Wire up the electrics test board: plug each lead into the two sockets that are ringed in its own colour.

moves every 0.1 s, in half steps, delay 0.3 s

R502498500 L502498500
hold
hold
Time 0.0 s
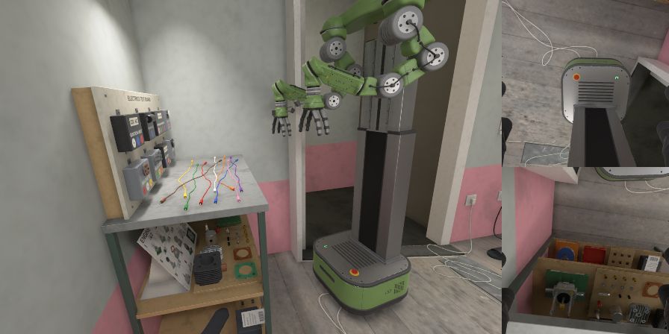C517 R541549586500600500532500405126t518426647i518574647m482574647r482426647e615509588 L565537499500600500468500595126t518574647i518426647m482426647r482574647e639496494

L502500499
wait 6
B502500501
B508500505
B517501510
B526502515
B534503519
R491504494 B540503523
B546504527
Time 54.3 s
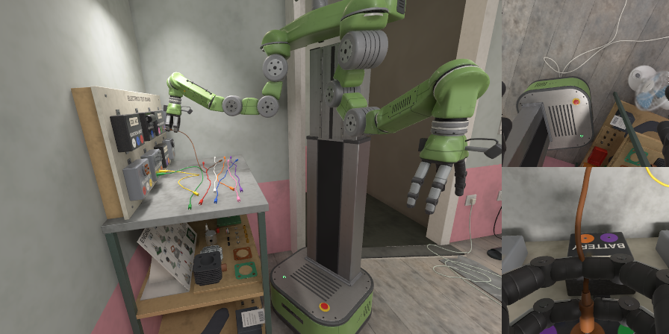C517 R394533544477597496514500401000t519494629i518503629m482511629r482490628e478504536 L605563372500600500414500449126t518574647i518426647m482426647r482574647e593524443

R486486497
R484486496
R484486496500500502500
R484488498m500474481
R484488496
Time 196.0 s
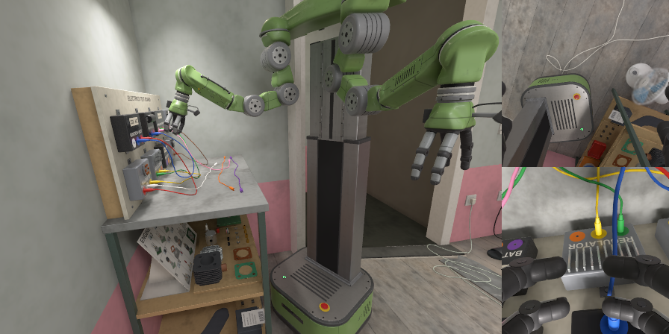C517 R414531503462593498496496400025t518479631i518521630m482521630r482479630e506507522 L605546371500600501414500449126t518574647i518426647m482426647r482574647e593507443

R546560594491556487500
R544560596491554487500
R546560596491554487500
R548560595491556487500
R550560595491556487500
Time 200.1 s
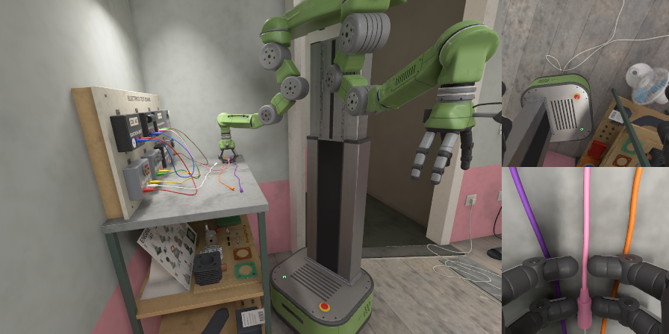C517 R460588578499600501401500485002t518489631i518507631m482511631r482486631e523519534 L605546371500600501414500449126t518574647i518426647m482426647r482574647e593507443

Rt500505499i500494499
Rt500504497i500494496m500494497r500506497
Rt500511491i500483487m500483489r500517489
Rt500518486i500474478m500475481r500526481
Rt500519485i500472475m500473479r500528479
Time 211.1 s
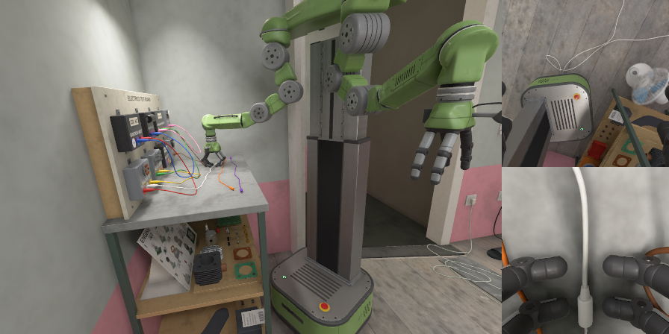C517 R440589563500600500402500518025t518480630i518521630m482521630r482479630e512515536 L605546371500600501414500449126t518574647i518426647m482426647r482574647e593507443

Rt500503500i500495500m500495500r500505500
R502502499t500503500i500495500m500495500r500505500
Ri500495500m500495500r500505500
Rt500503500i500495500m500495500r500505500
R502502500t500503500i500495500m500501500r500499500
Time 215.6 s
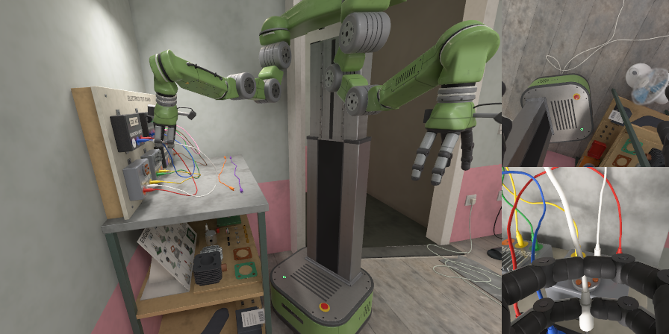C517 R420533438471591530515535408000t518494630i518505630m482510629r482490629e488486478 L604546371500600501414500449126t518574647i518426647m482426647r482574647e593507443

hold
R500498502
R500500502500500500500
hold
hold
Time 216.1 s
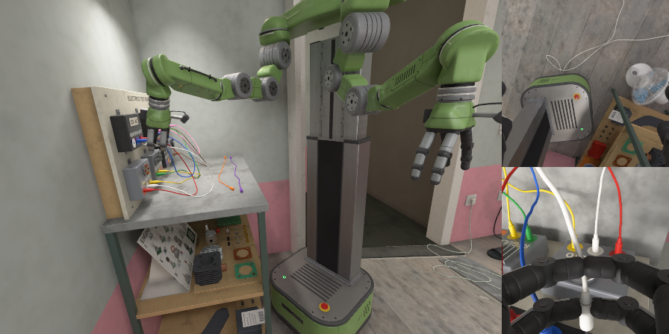C517 R418534438471591529515534407000t518494630i518505630m482510629r482490629e487486478 L605546371500600501414500449126t518574647i518426647m482426647r482574647e593507443

hold
R501498504
hold
R501498504
R501498504
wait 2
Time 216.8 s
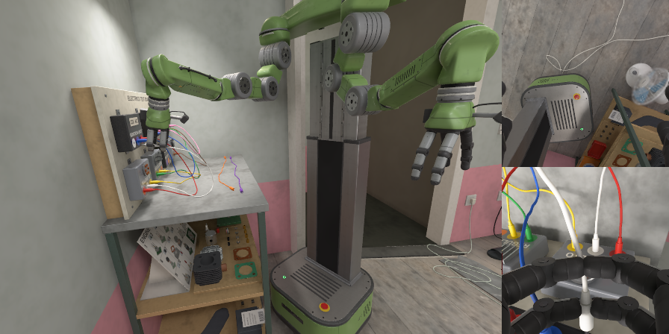C517 R418534438471591529515535407000t518494630i518505630m482510629r482490629e486486478 L605546371500600501414500449126t518574647i518426647m482426647r482574647e593507443

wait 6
R488494499
R476490496500502500500
R478490496
R486494498
R490496499
R493498502
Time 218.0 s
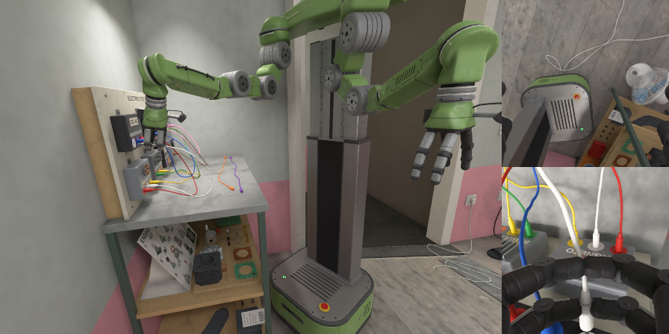C517 R415533437471591530514535407000t518494630i518505630m482510629r482490629e483483476 L605546371500600501414500449126t518574647i518426647m482426647r482574647e593507443

R495498503
R495498503
R493498502
R492496500t500518485
R488492499
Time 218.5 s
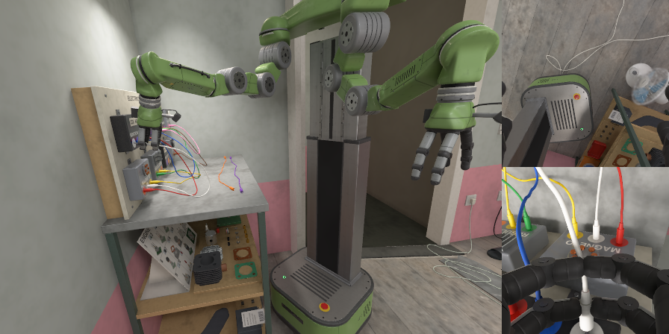C517 R412532437471591530514535407000t518494630i518505630m482510629r482490629e482482475 L605546371500600501414500449126t518574647i518426647m482426647r482574647e593507443

R486490497
R483486496
R481482495
R481486495
R476488496
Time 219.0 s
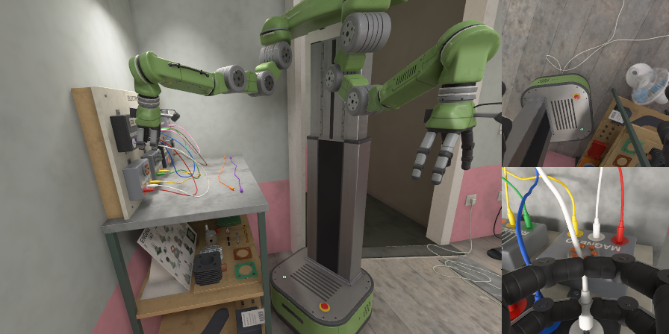C517 R411531436471591530514535407000t518494630i518505630m482510630r482489630e480479474 L605546371500600501414500449126t518574647i518426647m482426647r482574647e593507443

R478488496498500501500
R478488496
hold
Rr500528478
Rm500473478
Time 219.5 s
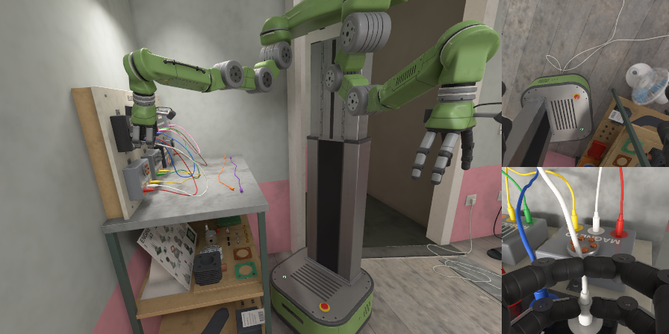C517 R409530436472591530514535407000t518494630i518505630m482510630r482489630e478477473 L606546372499600500414500449126t518574647i518426647m482426647r482574647e593507443

hold
R482490497t501518486m500473479
R492494500t501511490i500482485m500481485r500520485
R501498502t500497498i500500495m500496495r500504495
R503498503t500487500i500514500m500509500r500492500
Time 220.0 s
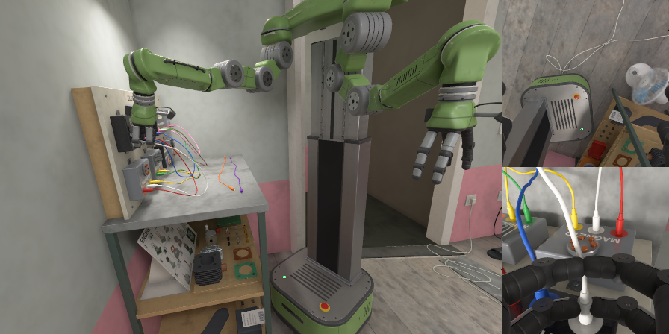C517 R409530436472591530514535407000t518494630i518505630m482510630r482489630e478477473 L606546372499600500414500449126t518574647i518426647m482426647r482574647e593507443

R501498502t500486501i500516501m500511501r500490501
Rt500488502i500515503m500512502r500490502
R507494504t500496501i500507501m500505501r500495501
R518484503i500502500m500501500r500499500
R530472504500498500500t500501500
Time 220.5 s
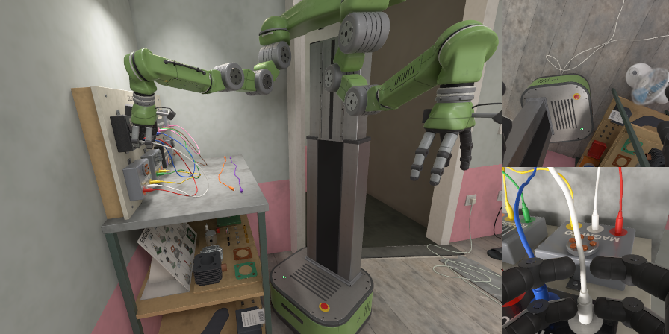C517 R409530435471591529514534407024t518479631i518519630m482520630r482480630e480478474 L604546371500600501414500449126t518574647i518426647m482426647r482574647e593507443

R547462516500492498500i500499500
R560454530501482494500
R567450544502470490500
R571454553503458488500
R571472555503450486500
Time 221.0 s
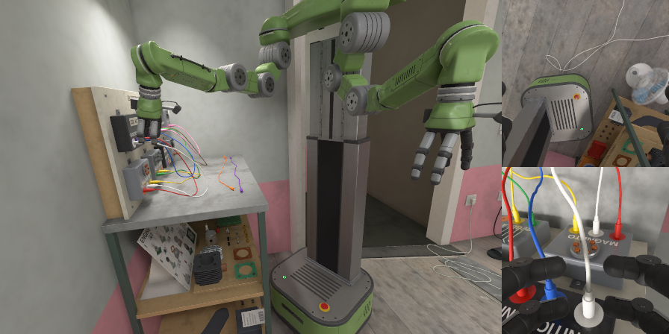C517 R419522438470591527521534408026t518479631i518521631m482521631r482479631e487481478 L605546371500600501414500449126t518574647i518426647m482426647r482574647e593507443

R567496552504446484500
R564532547504444483500
R559562544504444483500
R558576542506444483500
R558578540504444484500e544568555 Le500498500
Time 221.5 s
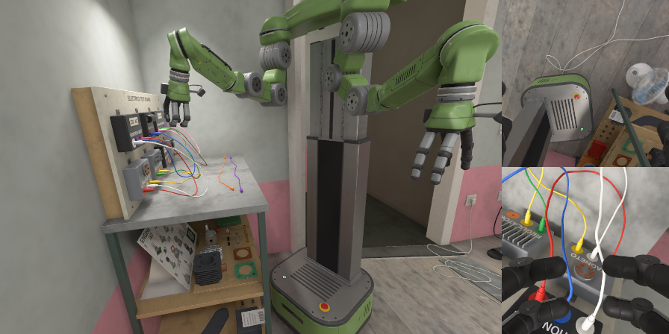C517 R437519451471594515563531429025t518479631i518520631m482521631r482479631e502490495 L605546371500600501414500449126t518574647i518426647m482426647r482574647e593507443

R556576539504446484500
R556578541504446484500
R554576539504446484500
R553580536504444484500
R545584532502444484500
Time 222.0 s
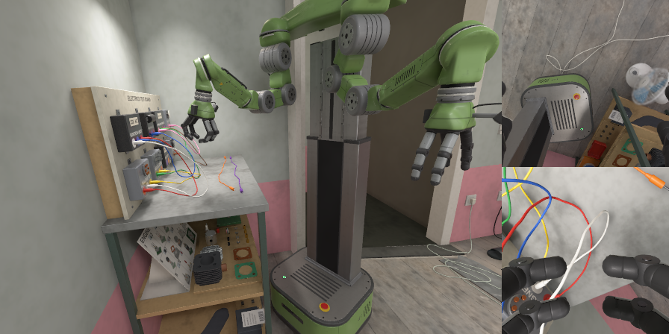C517 R451537460478597506592523468025t518479631i518520631m482521631r482479631e514507511 L605546371500600501414500449126t518574647i518426647m482426647r482574647e593507443

R542588529502444484500
R538590528503446486500
R534590527503446486500
R529588522502450486500
R521580516501460490500
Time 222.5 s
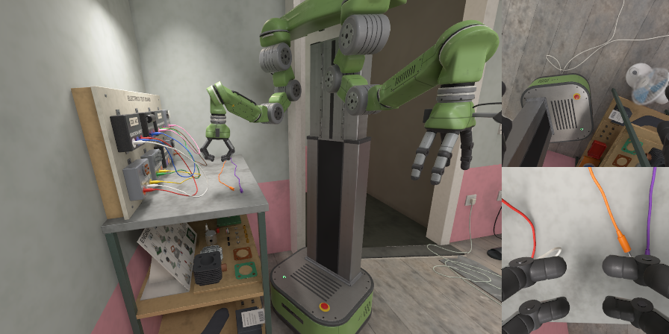C517 R465563469491600500597508524025t518479631i518520631m482521631r482479631e524520522 L605546371500600501414500449126t518574647i518426647m482426647r482574647e593507443

R512570509501474494500
R505560505500486498500
R501544502
R500530500
R500514500500500500500
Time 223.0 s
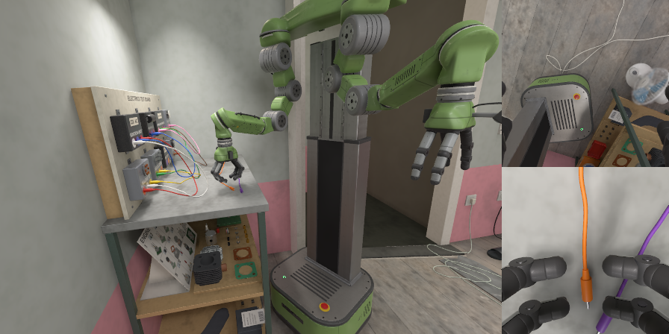C517 R470584472500600500584500554025t518479631i518520631m482521631r482479631e526527525 L605546371500600501414500449126t518574647i518426647m482426647r482574647e593507443

R501504502
hold
hold
R502500500t500503500i500497500m500497500r500503500
Rt500505500i500495500m500495500r500505500
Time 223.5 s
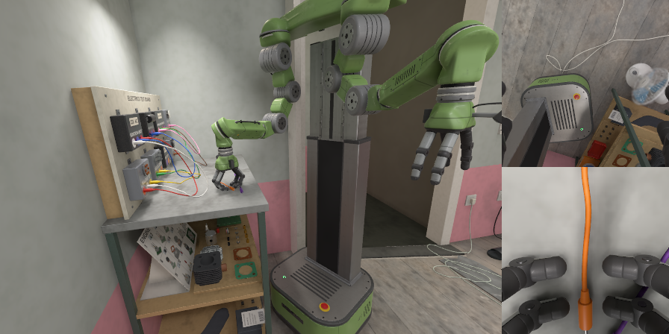C517 R470588472500600500584500554025t518479631i518520631m482521631r482479631e527528525 L605546371500600501414500449126t518574647i518426647m482426647r482574647e593507443

Ri500495500m500495500r500505500
Rt500503500i500495500m500495500r500505500
Rt500503500i500495500m500495500r500505500
Ri500495500m500495500r500505500
Rt500503500i500495500m500495500r500505500
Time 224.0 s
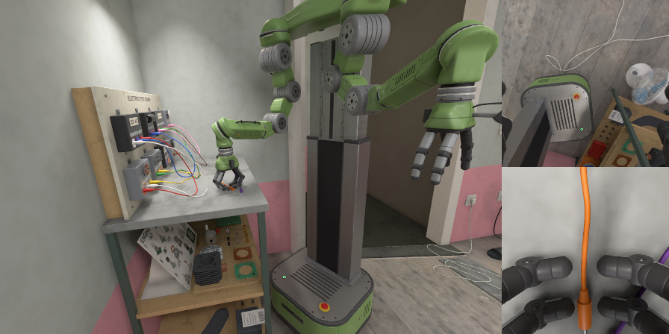C517 R470588472500600500584500554014t518484631i518514631m482515631r482485630e527528525 L605546371500600501414500449126t518574647i518426647m482426647r482574647e593507443

Rt500504500i500495500m500499500r500499500
Rt500504500i500495500m500501500r500499500
Rt500504500i500495500
Rt500504500i500495500
Rt500504500i500495500
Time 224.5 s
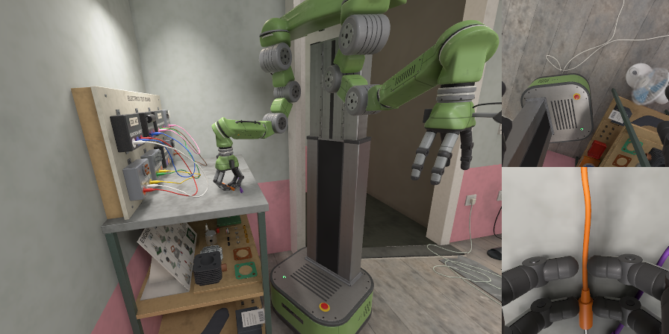C517 R470588472500600500584500554003t518489631i518508631m482512631r482487631e527528525 L605546371500600501414500449126t518574647i518426647m482426647r482574647e593507443

Rt500505500i500494500
Rt500503497i500494496m500495497r500505497
R502498500t500511491i500482487m500483490r500517490
R502492500t500518485i500474477m500475482r500525482
R500478502t500520484i500472475m500474480r500527480
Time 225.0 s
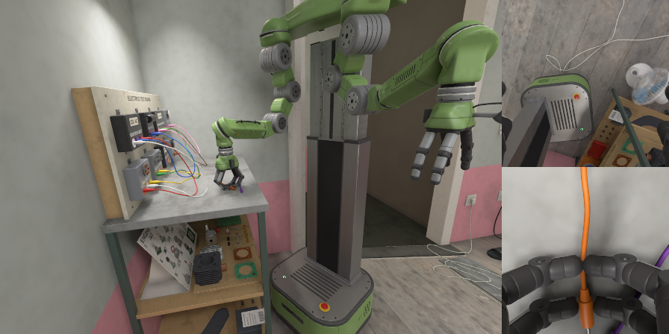C517 R470588472500600500584500554000t518491632i518506632m482513630r482487630e526528525 L605546371500600501414500449126t518574647i518426647m482426647r482574647e593507443

R500468502498502500500t500519485
R497456505496512499500
R489446512496524499500m500474481
R475444518495536497500
R459450523491544494500
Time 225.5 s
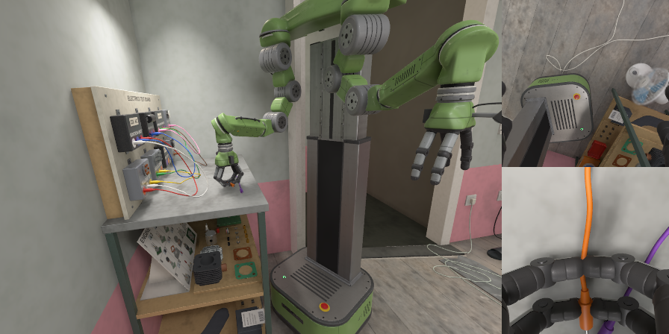C517 R470580473500600498587501549000t518493630i518504630m482510629r482489629e527526525 L605546371500600501414500449126t518574647i518426647m482426647r482574647e593507443

R450460533489550493500
R445470544489552495500
R449482553491552496500
R454490560491552496500
R459496562491552496500
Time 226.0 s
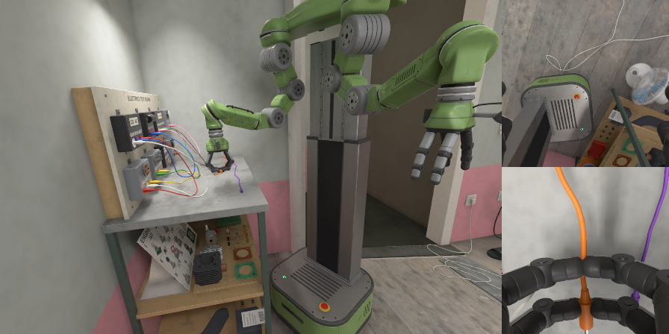C517 R458569481502599489600498507000t518493630i518504630m482510629r482489629e523521524 L605546371500600501414500449126t518574647i518426647m482426647r482574647e593507443

R461498562491552496500
R462500560490552498500
R460500558490552498500
R459502554491552496500
R457504547491552496500
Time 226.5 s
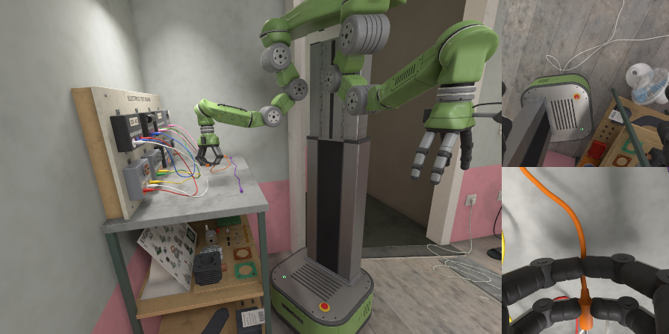C517 R447568495500598479593493463000t518493630i518504630m482510629r482489629e521520526 L605546371500600501414500449126t518574647i518426647m482426647r482574647e593507443

R454506536489552495500
R449506522489552495500
R443504504490554498500i500473477
R438504490492552498500
R437508486491550496500
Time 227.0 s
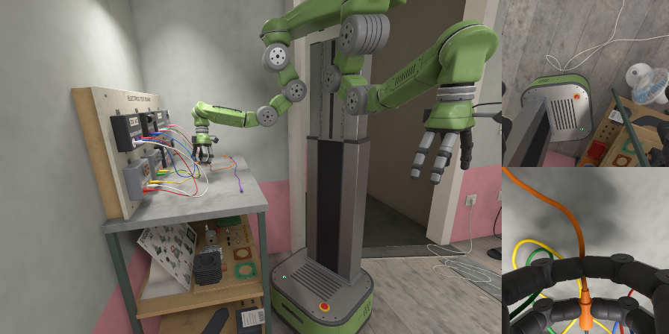C517 R434570506493595471563482425000t518493630i518504630m482510629r482489629e515519528 L605546371500600501414500449126t518574647i518426647m482426647r482574647e593507443

R437512488491548496500
R438516490492542498500
R442516491494532500500
R450514495496518501500
R462510496500506502500
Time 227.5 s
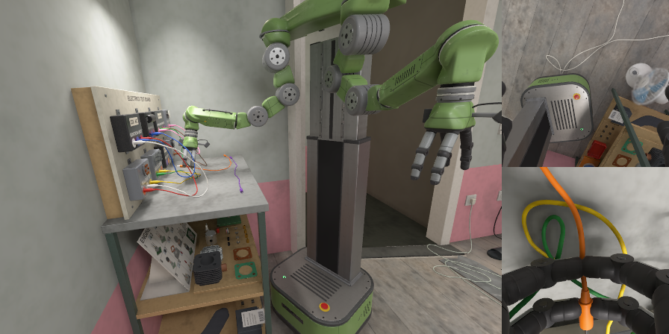C517 R417573503483594469523473406000t518493630i518504630m482510629r482489629e504519527 L604546371500600501414500449126t518574647i518426647m482426647r482574647e593507443

R480506497
R494500499
R502498500
hold
hold
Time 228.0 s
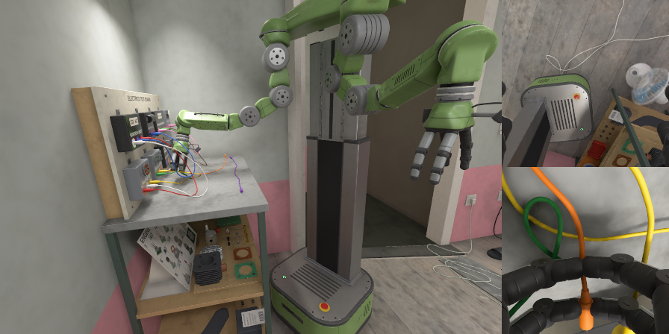C517 R407576502480593469515472405000t518493630i518504630m482510629r482489629e497518526 L604546371500600500414500449126t518574647i518426647m482426647r482574647e593507443

hold
hold
R502500499
hold
hold
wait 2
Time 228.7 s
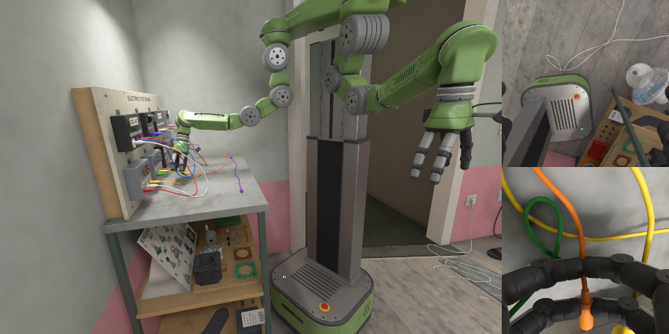C517 R408576502480593469515472405000t518493630i518504630m482510629r482489629e497518526 L604546371500600501414500449126t518574647i518426647m482426647r482574647e593507443

hold
hold
Ri500472475
hold
hold
hold
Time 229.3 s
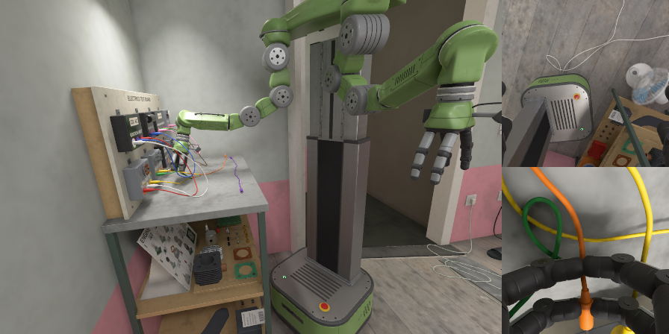C517 R408576502480593469515472405000t518493631i518505631m482510629r482490629e497518526 L604546371500600501414500449126t518574647i518426647m482426647r482574647e593507443

hold
hold
Rm500473480
hold
hold
